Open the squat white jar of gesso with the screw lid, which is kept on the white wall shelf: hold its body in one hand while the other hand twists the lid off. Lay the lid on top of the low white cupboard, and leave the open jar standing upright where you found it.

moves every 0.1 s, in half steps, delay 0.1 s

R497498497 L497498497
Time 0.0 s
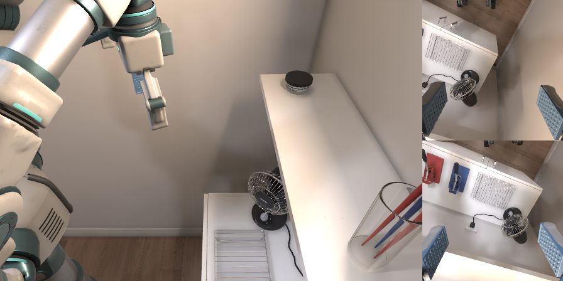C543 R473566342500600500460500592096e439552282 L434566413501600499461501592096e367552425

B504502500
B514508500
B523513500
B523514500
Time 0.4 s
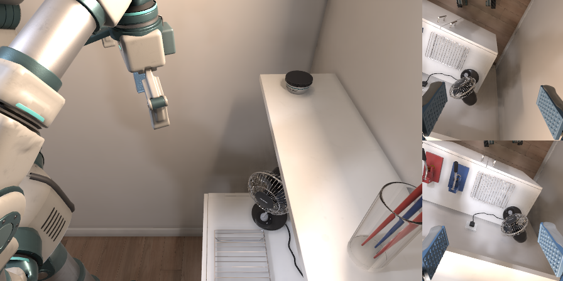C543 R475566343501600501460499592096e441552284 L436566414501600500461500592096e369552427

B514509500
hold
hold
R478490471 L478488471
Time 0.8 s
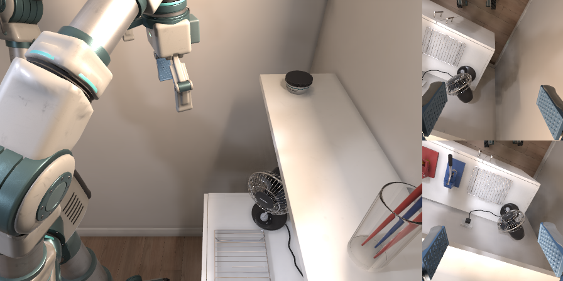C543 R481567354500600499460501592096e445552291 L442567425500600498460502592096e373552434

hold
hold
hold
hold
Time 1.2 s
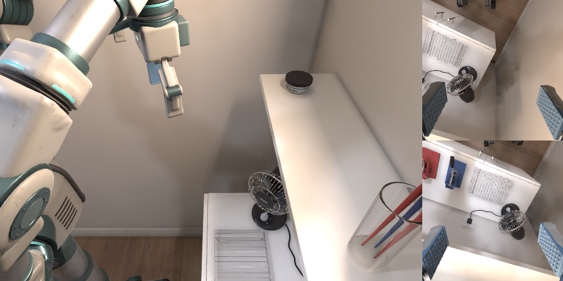C543 R479566349500600501461500592096e445552289 L441566420501600500461501592096e373552432

hold
hold
R496500508503500495500 L495506506500502500500
R513508515505502488500e513506500 L511518509502504499500e519510519
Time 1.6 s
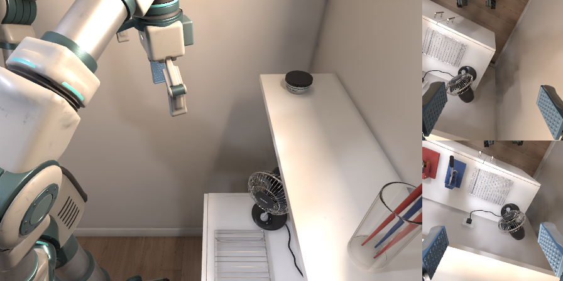C543 R479566351501600501460500592096e445552291 L441566421500600499461501592096e373552433

R536520527508504479500e523510495 L531538518503506501500e529522539
R552530538512504471500e529514491 L546554525501508502500e540532554
R562536550516504464500e530514489 L554568531500512500500e547542563
R565538559518506457500e529516493 L556576537499512498500
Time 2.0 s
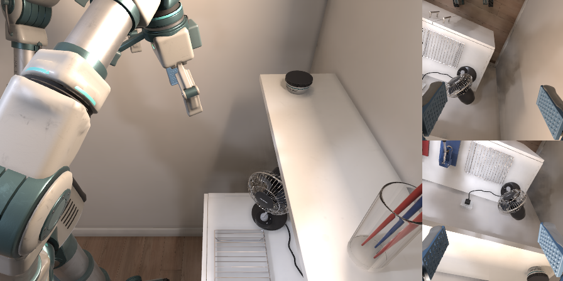C543 R488572358518598507463501593096e449554289 L448576426499600500466500594096e379556441

R562538564519506452500e531518499 L554578540499512498500
R559538567519504452500e535520506 L552578540500514500500
R558538572519504452500e530518516 L552578545500514500500
R559538576519504452500 L555576548501512497500
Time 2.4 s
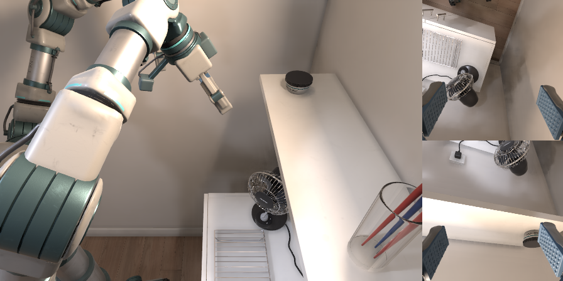C543 R503581373551585516467501595096e456557289 L461594435499600500475500597096e387564450

R557540581519506452500 L553576550501512497500
R551538583517504453500 L552576551499512498500
R548536586515504453500 L550576553499512498500e547552529
R544536587515504453500e512520584 L550576553501512497500e548554525
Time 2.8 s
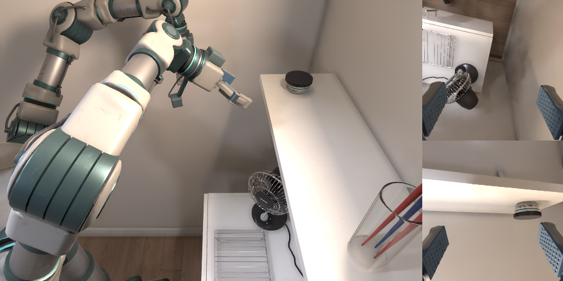C543 R516590391577560522472501596096e458559299 L474612447500600499484501599096e396573456

R542534587515504453500e517532593 L549574556502512499500
R540534586513504456500e507536603 L548570554502512499500e548552514
R532528574511504463500e499536597 L542560546501510497500e542554514
R524520562509502468500e505542582 L535550537501508497500e541566518
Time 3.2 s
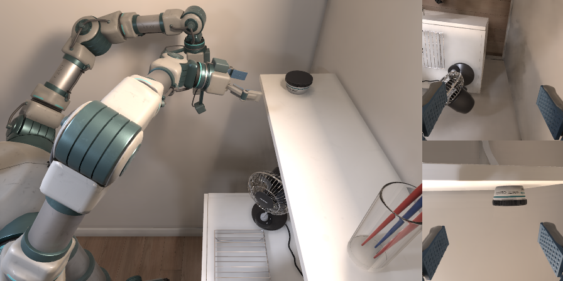C543 R526598411593531522476501597096e459564319 L485628459499600499493501600096e406584461

R514512544507500475500e515544560 L526534523501508497500e540582521
R508508527505500484500e517540541 L517524514e536584520
R506502513503500491500e512528526 L506512506e523560512
R502498499503500495500e507514515 L500502500e512528505
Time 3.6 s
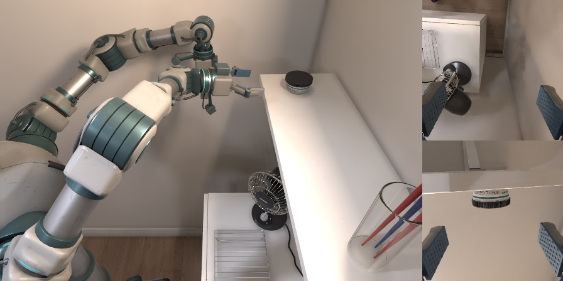C543 R530602421596516522478501597096e461572331 L491636466500600499498501600096e413600465

Re505508509
hold
hold
hold
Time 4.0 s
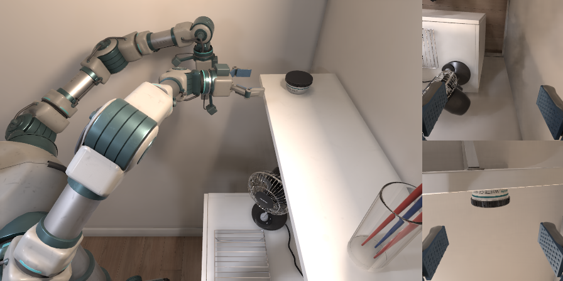C543 R530601420597514522478500597096e461572332 L491636466501600500497500600096e414603466

hold
R498496494 L498494492
R498494492
hold
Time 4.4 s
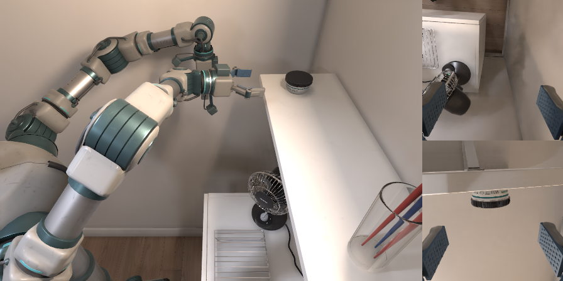C543 R530601420596514522477500597096e461572332 L491636465501600500497500600096e414603466

hold
hold
R506500498
R516502499e523524507
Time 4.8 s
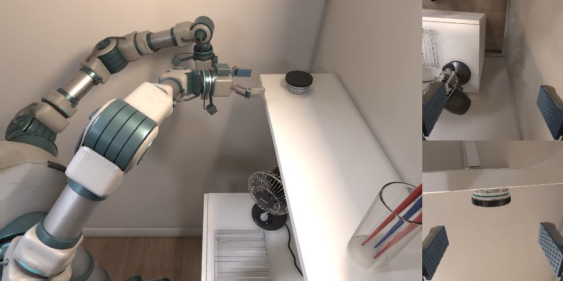C543 R530601420596514522477500597096e461572332 L491636465501600500497500600096e414603466

R532506502e537540510
R550510505
R561516508
R566516511e531556524
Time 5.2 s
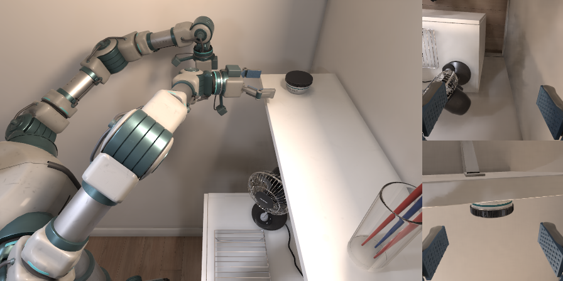C543 R539603422597514522478500598096e467578333 L491636465501600500497500600096e414603466

R564514509e535564525
R559512509e527560525
R552508507501500497500
R542504506
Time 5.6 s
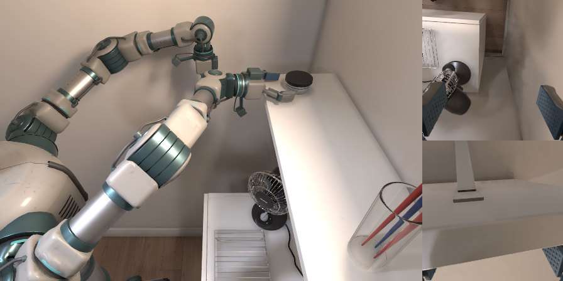C543 R554607425597514522478500598096e473589337 L491636465501600500497500600096e413603466

R530502503
R519500500
R510498499
R505498496
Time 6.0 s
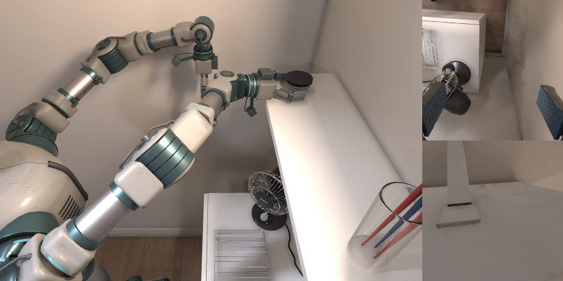C543 R560608426597514522478500598096e474595341 L491636465501600500497500600096e413603466

hold
hold
R499498496500500500460
R499498496500500500460
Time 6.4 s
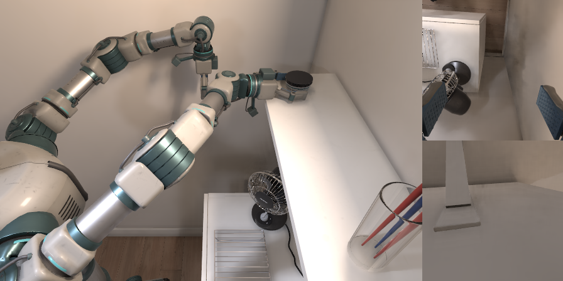C543 R561608426597514522478500598096e474596341 L491636465501600500497500600096e413603466

R496498495500500500460
R496498495500500500460
R496498495499500498490
R496498495499500498490
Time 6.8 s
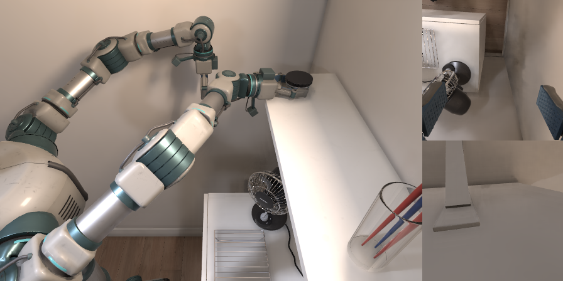C543 R561608427597514522478500598069e474596341 L491636465501600500497500600096e413603466

R496498495500500500490
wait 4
R496494495
R492492494
R481484491
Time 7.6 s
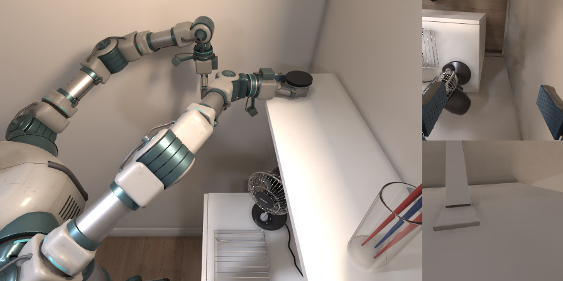C543 R561608427597514522478500598068e474596341 L491636465501600500497500600096e413603466

R469478487
R446478481
R428480477
R412484473
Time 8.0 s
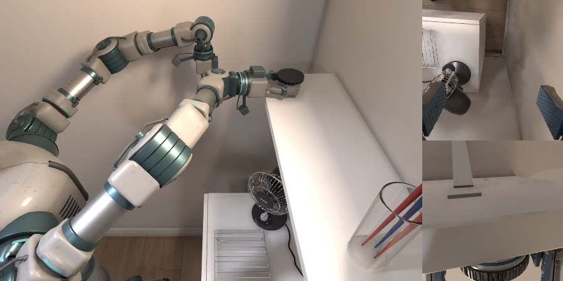C543 R552605425597514522477500597068e473590337 L491636465501600500497500600096e413603466

R403490472
R399496471
R403502472500500500500
R414520473500498500500
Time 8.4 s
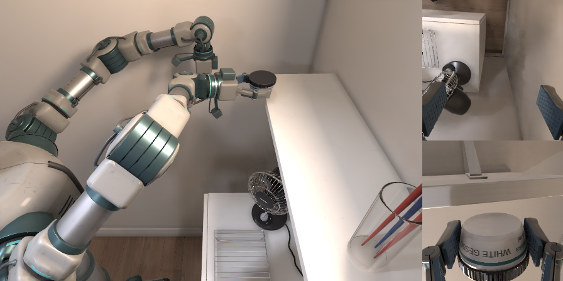C543 R531604420596513523477500597068e469579330 L491636465501600500497500600096e413603466

R430540472501494502500 L500496492
R446566475501490502500 L505490482500502500500
R462584478500488500500 L509482468500504500500
R471596486500486500500 L515482449503508501500
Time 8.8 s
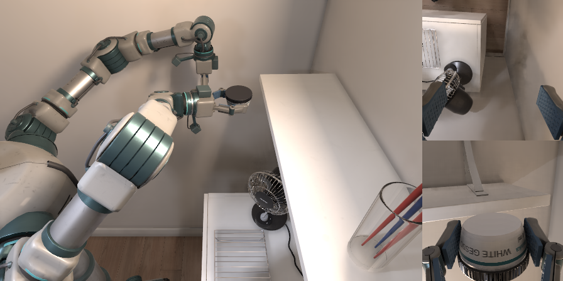C543 R516616415595513529471500596068e468575326 L491635463501600499499501600096e414603465

R471600494501484502500 L520486429503510501500
R468600504501484502500 L524498415500510500500
R466596513500484500500e513548542 L522514411499508498500
R466594525500484500500 L521534414500508500500
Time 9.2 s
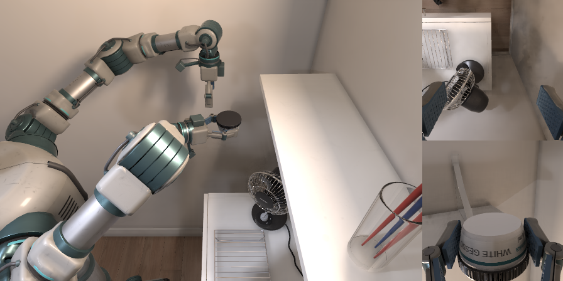C543 R510639415591514540460500592068e473582329 L496634448500600501505499600096e420601460

R467590534500486500500 L519544419498508501500
R469582535500488500500 L517546428498506501500
R474568531500488500500 L514542439500506500500
R480544523 L509528455
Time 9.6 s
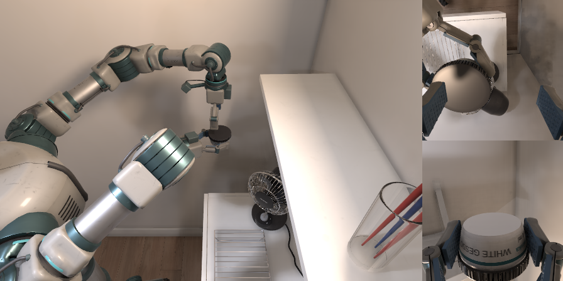C543 R504658423586513549451500587068e474595340 L501644431499600501510500599096e426605456

R487524512501496502500 L504516472
R492506502 L500506485
R495500497500498500500
hold
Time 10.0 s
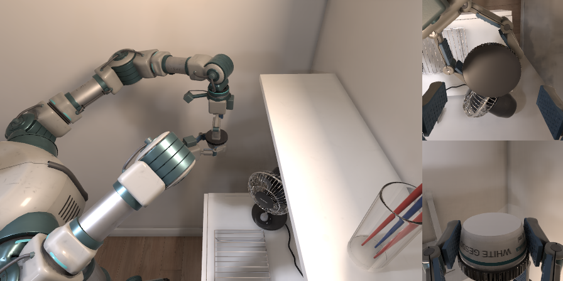C543 R502664426585514551448500586068e474600344 L502648427499600501511499599096e429607454

R499496496
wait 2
R499494496 L496496495
L496494495
L497494497
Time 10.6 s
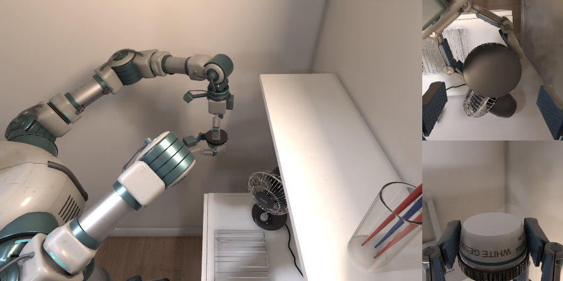C543 R502664426585514552448500585068e474600344 L502648426500600500512500599096e429607454

hold
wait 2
L497504497
L494512495497502499500
L492520496
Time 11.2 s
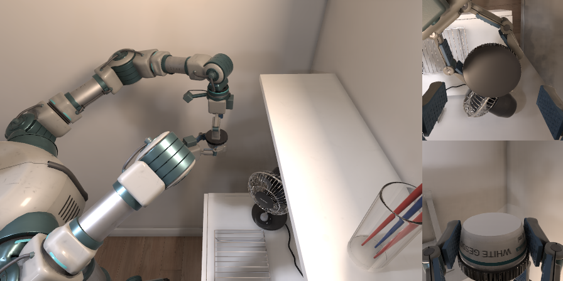C543 R502663426585514552448500585068e474600344 L502648427500600500512500599096e429607454

L492526496e501508504
L495528497
L496522495
L496514495
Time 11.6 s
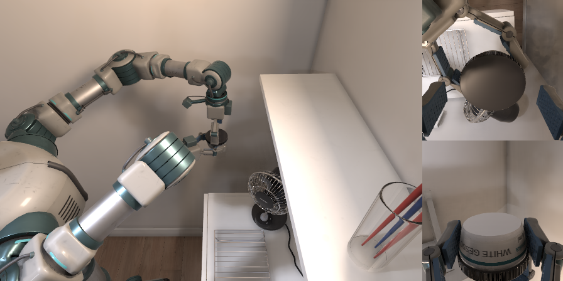C543 R502664426585514552448500585068e474600344 L501654427500600499512501599096e427609456

L497506497
hold
L499498496
L499496496500500500460
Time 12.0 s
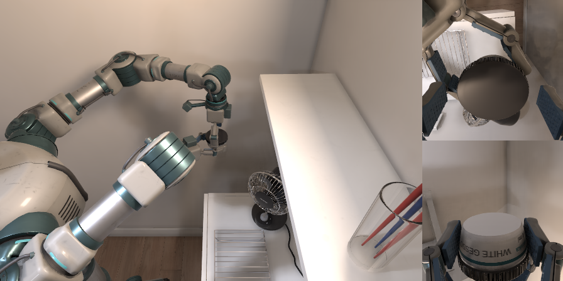C543 R502664426585514552448500585068e474600344 L501657427500600499512501599096e427610457

L499496496500500500460
L499496496502500499460
L497498497502500499460
L496498495500500500490
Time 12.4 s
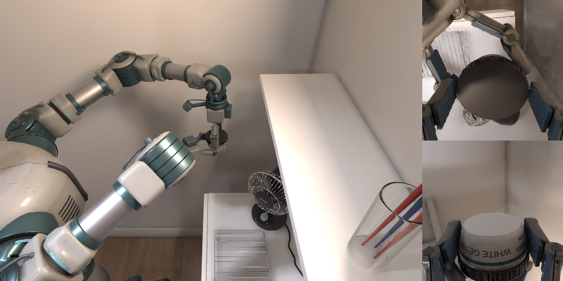C543 R502664426585514552448500585068e474600344 L501657427500600500512500599076e427610456

L497498497500500500490
R499494496 L499498496500498500490
L499498496500494500500
L499498496500488500500
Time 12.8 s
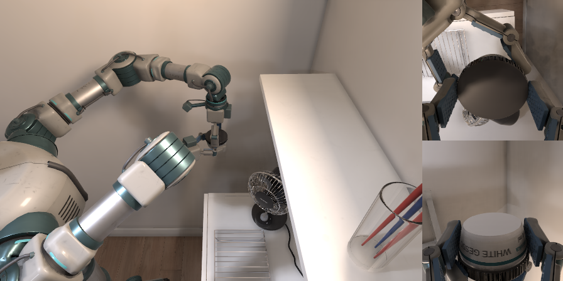C543 R502664426584514552448500585068e474600344 L501657427500600500512500599075e427610456

L496498495500478500500
L499500496500470500500
L499500496500462500500
L499500496500454500500
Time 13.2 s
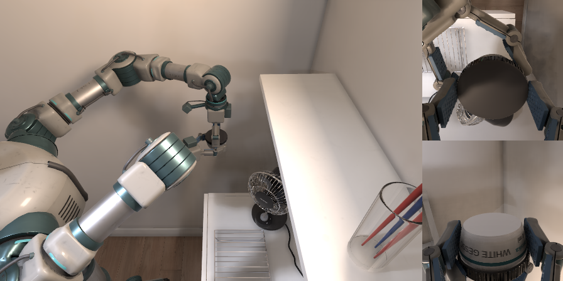C543 R502664426583514554445500584068e475600343 L501657427500600499502501600075e427610456

L499500496502444499500
L499500496502436499500
L497500497500424500500
L497500497500414500500
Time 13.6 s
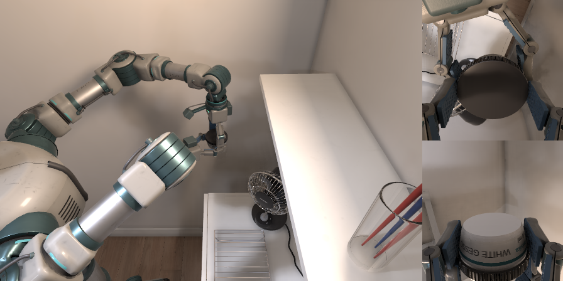C543 R502664426584514553447500585068e474600343 L501657426500600500465500594075e427609456

L497500497500406500500e501492496
L497500497502400499500
L497498497502400499500
L497498497500398500500
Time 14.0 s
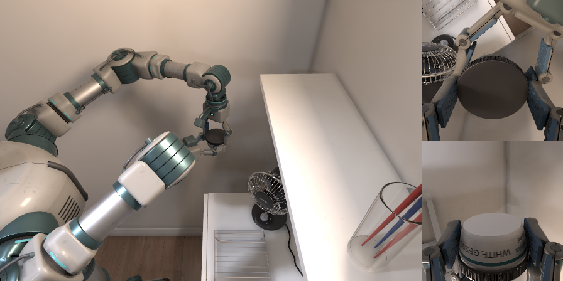C543 R502664426584514552448500585068e474600344 L501656427501600499413501549075e427607456

L497498497500398500500e504490492
L497498497501398502500
L497498497501400502500
L497498497500400500500
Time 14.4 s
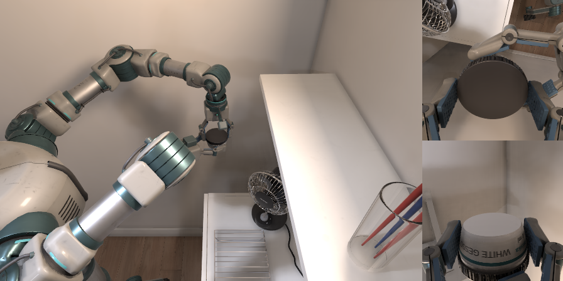C543 R502663426584514552448500585068e474600344 L501656426501600499403501475075e426604455

L497498497500398500500e501488491
L497498499501398502500
L497498497501400502500
L497496497500400500500
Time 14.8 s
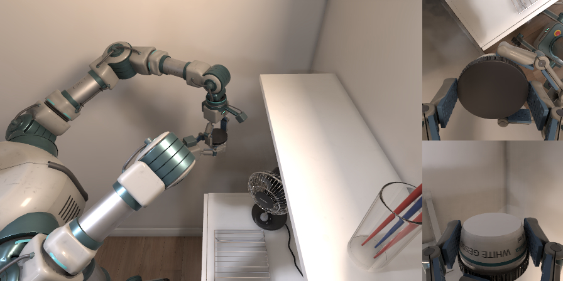C543 R502664426584514552448500585068e474600344 L501656426500600499448500415075e426601454

L497498497500400500500
L497498497500400500500e503486489
L497498497500400500500
L497498497500400500500
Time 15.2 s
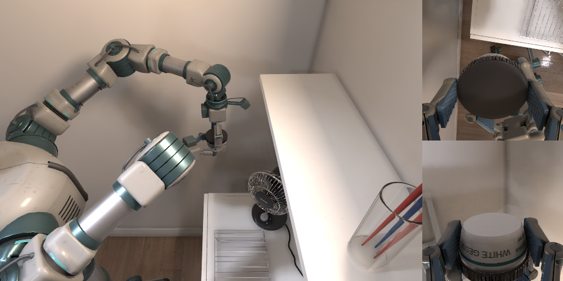C543 R502664426584514552448501585068e474600344 L501656426501600500521499402075e425598452

L497498497500398500500
L497498497500398500500
L497498497500400500500
L497496497500402500500e503482484
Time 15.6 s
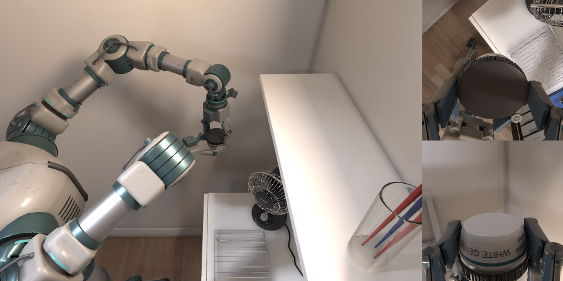C543 R502664426584514552448501585068e474600344 L501656426500600500584500445075e425595451

L497496497500400500500
L497496497502400499500
L497498497502408499500
L497496499502420499500
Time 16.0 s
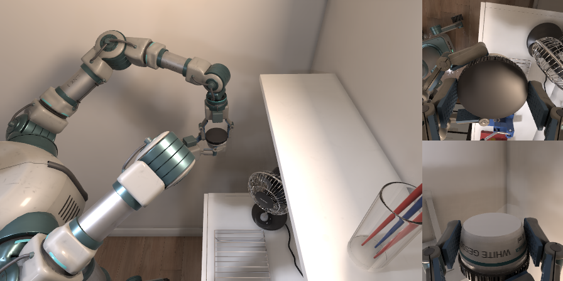C543 R502663426585513552448500585068e474600344 L501656426500600499598500518075e425590448

L497496499500436500500
L497494499500452500500
L497492497502474499500
L499488496
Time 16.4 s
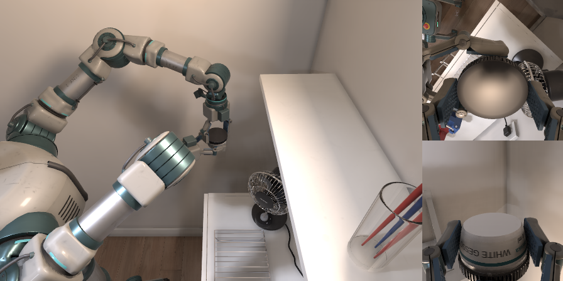C543 R502663426585513552448500585068e474600344 L501656426500600499578501563075e425588446

L499486496
L499488496
L497492497
hold
